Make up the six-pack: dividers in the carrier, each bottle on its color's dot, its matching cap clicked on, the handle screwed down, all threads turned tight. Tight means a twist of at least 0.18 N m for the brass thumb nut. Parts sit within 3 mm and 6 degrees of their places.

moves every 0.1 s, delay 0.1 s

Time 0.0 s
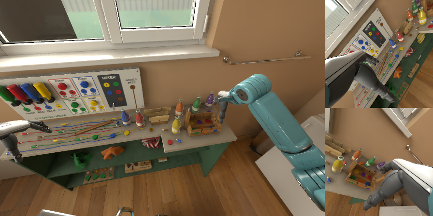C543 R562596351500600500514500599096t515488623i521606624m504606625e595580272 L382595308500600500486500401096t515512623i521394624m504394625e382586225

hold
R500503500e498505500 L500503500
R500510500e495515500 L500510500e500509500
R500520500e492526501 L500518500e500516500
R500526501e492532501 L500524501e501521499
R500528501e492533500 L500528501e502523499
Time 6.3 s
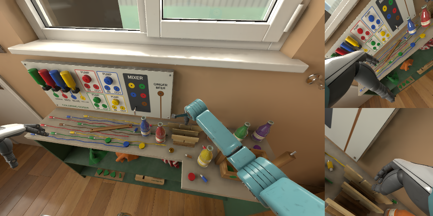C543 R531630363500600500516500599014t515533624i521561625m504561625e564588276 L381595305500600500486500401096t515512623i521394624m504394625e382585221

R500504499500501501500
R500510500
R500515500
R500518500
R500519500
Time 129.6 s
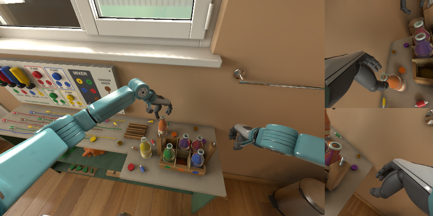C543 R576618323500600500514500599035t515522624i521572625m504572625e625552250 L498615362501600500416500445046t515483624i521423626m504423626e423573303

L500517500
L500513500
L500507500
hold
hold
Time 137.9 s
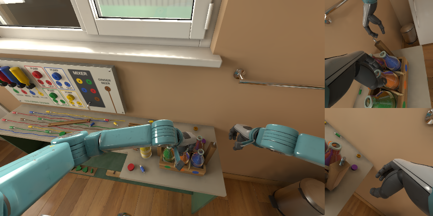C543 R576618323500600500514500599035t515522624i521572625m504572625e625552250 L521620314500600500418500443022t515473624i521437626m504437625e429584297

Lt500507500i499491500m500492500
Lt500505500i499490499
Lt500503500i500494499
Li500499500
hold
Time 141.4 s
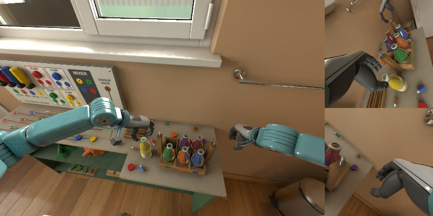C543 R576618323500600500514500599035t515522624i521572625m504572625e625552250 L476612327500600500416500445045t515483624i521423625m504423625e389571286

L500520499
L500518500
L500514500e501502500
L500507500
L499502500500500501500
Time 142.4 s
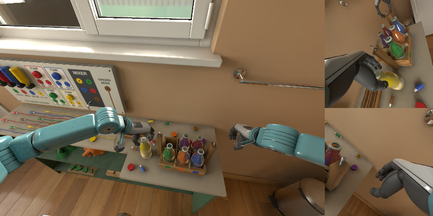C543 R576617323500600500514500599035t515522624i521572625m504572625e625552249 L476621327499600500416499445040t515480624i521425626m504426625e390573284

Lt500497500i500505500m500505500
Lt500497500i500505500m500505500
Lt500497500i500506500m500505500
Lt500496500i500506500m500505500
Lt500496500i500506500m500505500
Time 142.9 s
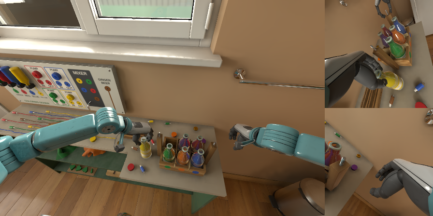C543 R576617323500600500514500599035t515522624i521572625m504572625e625552249 L476621327499600500416499445027t515475624i521433626m504433625e390573284

Lt500496500i500501500m500505500
Lt500499500i500502500m500501500
Lt501494499i500505499m500502499
Lt501489497i500509497m500503498
hold
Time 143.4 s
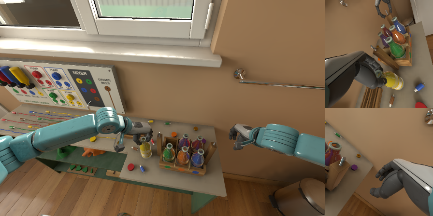C543 R576617323500600500514500599035t515522624i521572625m504572625e625552249 L476621327499600500416499445021t515472625i521437626m504437626e390573285

Lt501488497i500509497m500505498
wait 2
Lt501487497
Li499509498
hold
Lt501487496i499510497
Lt501486496
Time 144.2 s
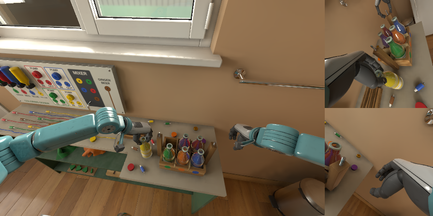C543 R576617323500600500514500599035t515522624i521572625m504572625e625552249 L476621327499600500416499445018t515471624i521438626m504438625e390573284

L500498500
L500493500i499510497m501505499
L500484501i499511496
L501473501t501484495m501506498
L501463500
L501457499
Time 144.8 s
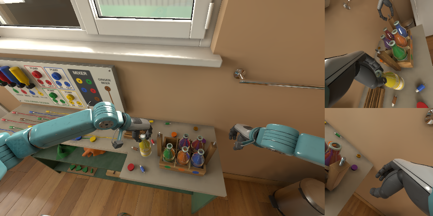C543 R576617323500600500514500599035t515522624i521572625m504572625e625552249 L476614327499600500416499445018t515471624i521438626m504438626e389571286

L501451499
L502447499
L504445498500499500500
L505445497
L508447495500498500500
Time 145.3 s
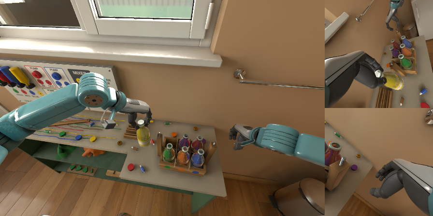C543 R576617323500600500514500599035t515522624i521572625m504572625e625552249 L477588326499600500417500444018t515471624i521438626m504438626e390562292

L513450492499496500500
L522458490499494500500
L532468491499491501500
L540480498500489501500
L545490509500489501500
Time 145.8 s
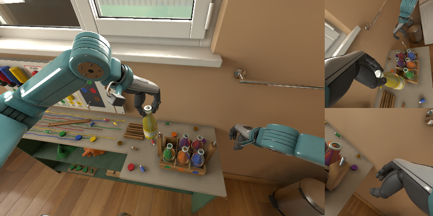C543 R576617323500600500514500599035t515522624i521572625m504572625e625552250 L488567322499600499423498436018t515471624i521438626m504438626e402553304

L543502517500490500500
L536514522500492500500e534500509
L527527521500494500500e522509503
L517539516500496500500e511518498
L510545509500497500500e503524495
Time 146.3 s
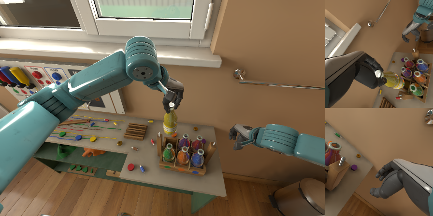C543 R576618323500600500514500599035t515522624i521572625m504572625e625552250 L506574331498600498434497425018t515471624i521438626m504438626e423551311

L505543505e498522494
L502537502
L500530501
L500521500
L500513499
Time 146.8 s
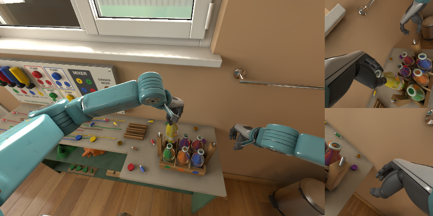C543 R576618323500600500514500599035t515522624i521572625m504572625e625552249 L508593333498600498435497424018t515471624i521438626m504438626e423562308

L500507500
L500502500
hold
hold
hold
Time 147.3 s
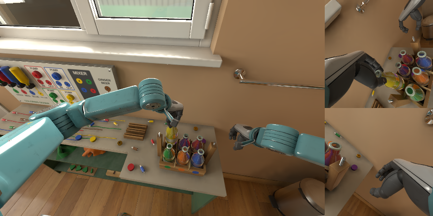C543 R576618323500600500514500599035t515522624i521572625m504572625e625552249 L508596333498600498435497424018t515471624i521438626m504438626e422564307

hold
L500500500501500500500
L500503499
L500508499501500500500
L500513499501500500500
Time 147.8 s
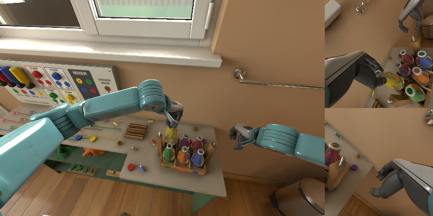C543 R576618323500600500514500599035t515522624i521572625m504572625e625552249 L508597333498600499435498424018t515471624i521438626m504438626e422564307

L500518500
L500521500
L500522500
L500523499
L500522500
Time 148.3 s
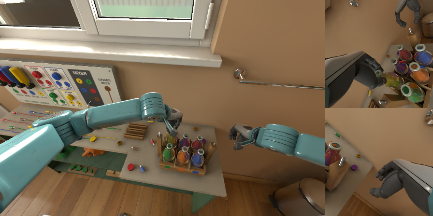C543 R576618323500600500514500599035t515522624i521572625m504572625e625552249 L508608333498600500435498424018t515471624i521438626m504438626e422569305

L500520500
L500515500
L500509500
L500504500
hold
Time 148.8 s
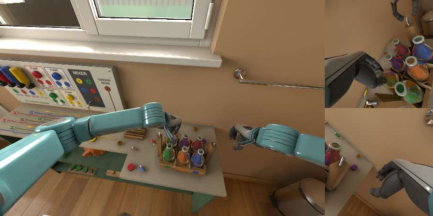C543 R576618323500600500514500599035t515522624i521572625m504572625e625552249 L508616333498600500435498424018t515471624i521438626m504438626e421574302

hold
hold
hold
hold
hold
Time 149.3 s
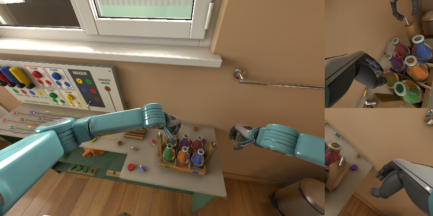C543 R576618323500600500514500599035t515522624i521572625m504572625e625552249 L508617333498600500435498424018t515471624i521438626m504438626e421574302

hold
hold
hold
hold
L500499500501500500500
L500500500
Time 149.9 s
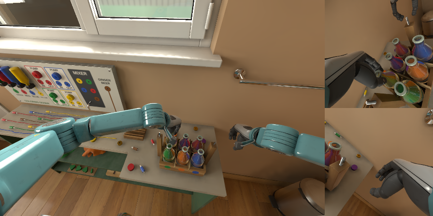C543 R576618323500600500514500599035t515522624i521572625m504572625e625552249 L508617333498600500435498424018t515471624i521438626m504438626e421574302

L500501499501500500500
L500502499501500500500
L500502500
L500503500
L499506500
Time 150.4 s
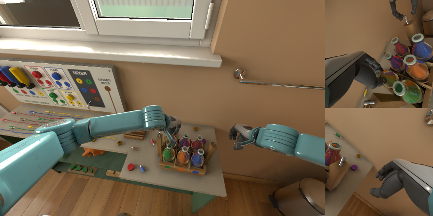C543 R576618323500600500514500599035t515522624i521572625m504572625e625552249 L508618333498600501435500424018t515471624i521438626m504438626e421575302

L499507499499500501500
L499505499
Lm500507497
hold
hold
L499505499t501492498i500505499m500503499
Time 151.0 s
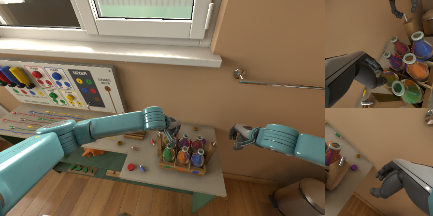C543 R576618323500600500514500599035t515522624i521572625m504572625e625552250 L508619333497600501435499424018t515471624i521438626m504438625e421575302

Lt500499500i500500501m501500500
Lt500501500i500499500m500499500
Lt500501500i500499499m500498500
Lt500502500i500498499m500498500
Lt500503500i500497500m500497500
Lt500507500i500490500m500491500
Lt500505500i500492500m500493500
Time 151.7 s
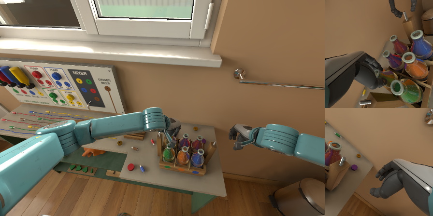C543 R576618323500600500514500599035t515522624i521572625m504572625e625552250 L508620333497600501435499424024t515474624i521435625m504435626e421576301

Lt500502500i500495500
hold
hold
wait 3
R497503503500496500500t500495500i500505500m500505500 L500489500e499492504
R495506506500493500500 L500477500e499487507
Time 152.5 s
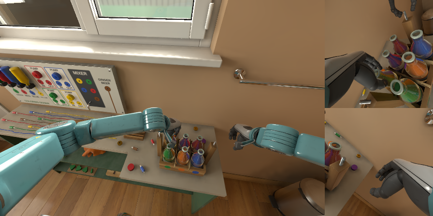C543 R576618323500600500514499599036t515522624i521572625m504572625e625552250 L508620333497600500435498424036t515478624i521428626m504428626e421576301

R492509509500489500500 L500464500e500483509
R490511512500486500500 L498458500500499500500e500482510
R488512514500483500500 L490455502500497500500e494480509
R486513515500482500500 L479461503500495500500e485482505
R485514516500481500500 L464480505500491499500e472490496
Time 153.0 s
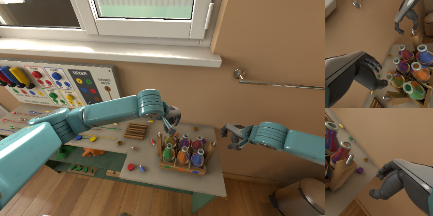C543 R571623329500600500490500599045t515517624i521577626m504577625e623553253 L505601333497600501437499422036t515478624i521428626m504428626e420567306

R485515515500481500500 L452503507500487499500
R486514515500481500500 L447517508500486499500
R486514515500481500500 L447521508500486499500
R486514516500481500500 L448522507500486500500
R486515516500481500500e483496524 L448522507500486500500
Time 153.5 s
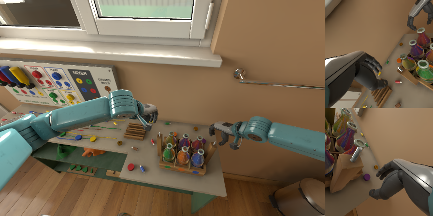C543 R564630336500600500457500590045t515517624i521577626m504577625e618554262 L481604337499600501456500410036t515478624i521428626m504428626e402567298

R487515516500481500500 L448522507500486499500
R488513515500482500500 L448522507500486499500
R488512513500484500500 L453520507499488500500
R490512511500486500500 L460516506500489500500e480492482
R493511508500490500500 L470512504500492500500
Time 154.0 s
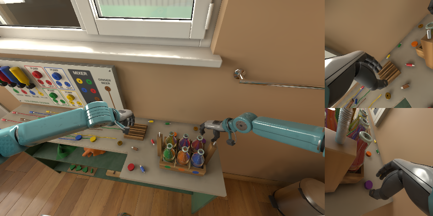C543 R557638344500600499431501573045t515517624i521577626m504577625e609555274 L455615341500600500479500402036t515478624i521428626m504428626e385566284

R496511505500494500500 L478509503500494500500
R498507502500497500500 L488505502
hold
hold
L500500500
hold
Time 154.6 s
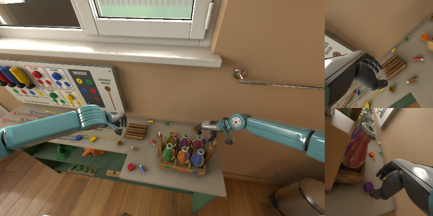C543 R555641346500600499426501567045t515517624i521577626m504577625e604560276 L447618342500600500486500401036t515478624i521428626m504428626e380564280

hold
R500502500501500500500
R500504499501500501500
R500510499
R501515500
R500519500
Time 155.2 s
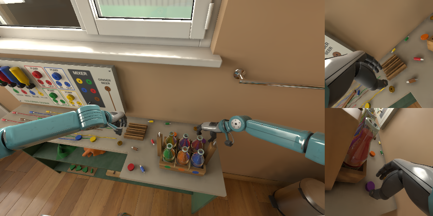C543 R556644346499600500426500567045t515517624i521577626m504577625e604562275 L447618342500600500486500401036t515478624i521428626m504428626e380564280

R500519500
R499517500
R500512500
R500507500
hold
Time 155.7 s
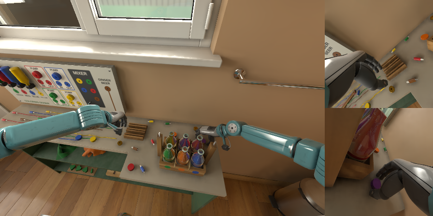C543 R556652346499600500426500567045t515517624i521577626m504577625e600568275 L447618342500600500486500401036t515478624i521428626m504428626e380564280

hold
Rt500504500i500497500m501498500
Rt500506500i500495500m501495500
Ri500495500
Rt500505500i500495500m500496500
Rt500504500i500494500m500496500
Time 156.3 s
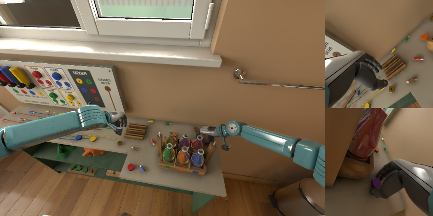C543 R556652346500600500426500567036t515521624i521572626m505573625e600568275 L447618342500600500486500401036t515478624i521428626m504428626e380564280

Rt500504500i500495500m500496500
Rt500504500i500494500m500496500
Rt500502500i500494500m500496500
Rt501500500i500499500m500496501
Rm500496500
Rm500498500
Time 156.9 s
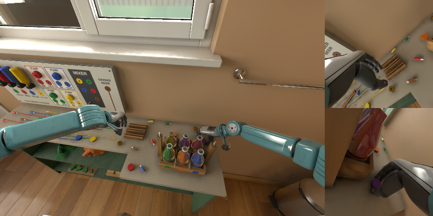C543 R556652346499600500426499567028t515523625i521566626m504567625e600568275 L447618342500600500486500401036t515478624i521428626m504428626e380564280

Rt500507499i500493499
Rt500512498i500490498m500498499
Rt500514497i500490497m500497498
R500501500t501514496
Rt501515496i499491497
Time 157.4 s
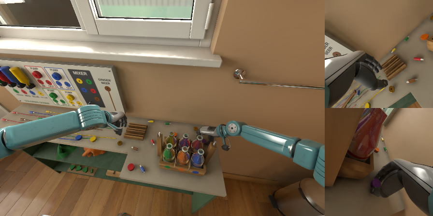C543 R556652346500600500426500567026t515524625i522564626m504565625e600568275 L447618342500600500486500401036t515478624i521428626m504428626e380564280

Rm500497499
hold
hold
R499490500e505490502
R499479500e510481502
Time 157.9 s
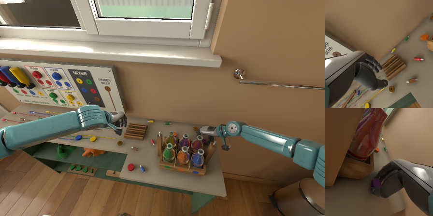C543 R556652346500600500426500567025t515525624i521564625m504565625e600568275 L447618342500600500486500401036t515478624i521428626m504428626e380564280

R499467500
R497460498
R494453497
R489449495
R483450492e509467501
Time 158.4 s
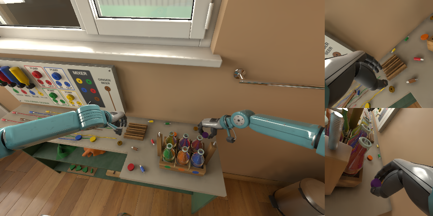C543 R554632345500600501426499567025t515525624i521564625m504565625e607556275 L447618342500600500486500401036t515478624i521428626m504428626e380564280

R478452489500499500500
R472457485
R466463482
R461470481499499500500
R458476480
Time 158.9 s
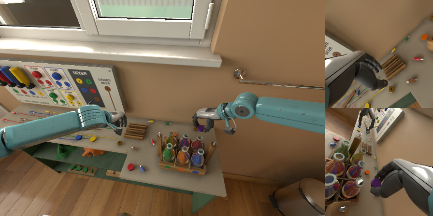C543 R540610338500600501425499566025t515525624i521564625m504565625e610541276 L447618342500600500486500401036t515478624i521428626m504428626e380564280

R461485481
R467494484500499501500e487495511
R479506490e490501508
R490513495
R498512498
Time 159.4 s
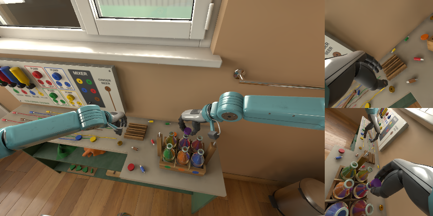C543 R524607330499600501424499565025t515525624i521564625m504565625e604538281 L447618342500600500486500401036t515478624i521428626m504428626e380564280

hold
hold
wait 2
R500501500500500499500
R500504500
R499508500
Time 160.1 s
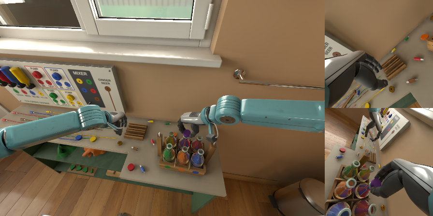C543 R524609330500600500424500565025t515525624i521564625m504565625e603540281 L447618342500600500486500401036t515478624i521428626m504428626e380564280

R500511500
R500512500
R500511500
R500507500
hold
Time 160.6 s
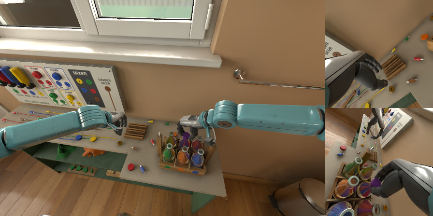C543 R524614330500600500424500565025t515525624i521564625m504565625e603543281 L447618342500600500486500401036t515478624i521428626m504428626e380564280

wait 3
Rt501507499i500495499m500498500
Rt501500500i500499500m500499500
Rt500499500i500501500m500501500
Rt500499500i500502500m500502500
Rt500498500i500502500m500503500
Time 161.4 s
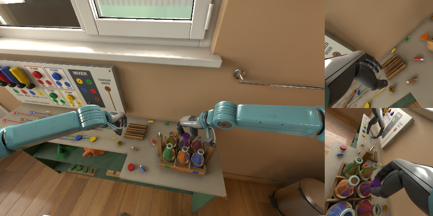C543 R524615330500600501424500565028t515523624i521565626m504566625e603544281 L447618342500600500486500401036t515478624i521428626m504428626e380564280

Rt500497500i500502500m500503500
Rt500497500i500503500m500503500
Rt500499500i500505500m500503500
hold
hold
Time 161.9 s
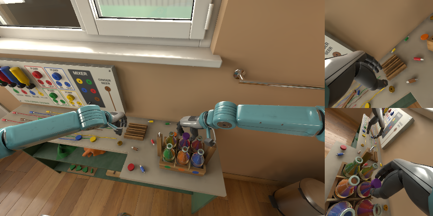C543 R524615330500600500424500565035t514520624i521570626m504571625e603544281 L447618342500600500486500401036t515478624i521428626m504428626e380564280

R500498500t501501500m500501500
R500493500
R501490500
R502489500
R502491500
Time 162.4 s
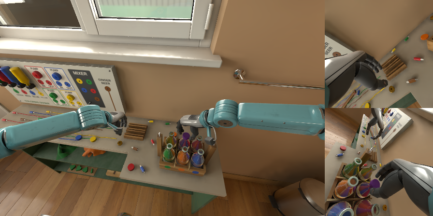C543 R524612330500600500424500565036t515521624i521572626m504572625e603542281 L447618342500600500486500401036t515478624i521428626m504428626e380564280

hold
hold
hold
Rt500505500i500493499m500495500
hold
Rt500505500i500494500m500495500
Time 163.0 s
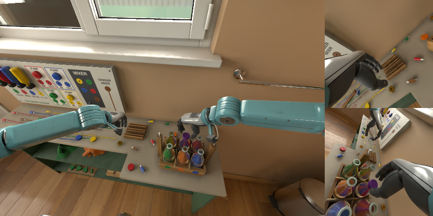C543 R524610330500600500424500565034t515522624i521571626m504571625e604541281 L447618342500600500486500401036t515478624i521428626m504428626e380564280

Rt500504500i500496500m500495500
Rt500504500i500496500m500495500
Rt500504500i500495500m500495500
Rt500504500i500495500m500495500
Rt500504500i500495500m500495500
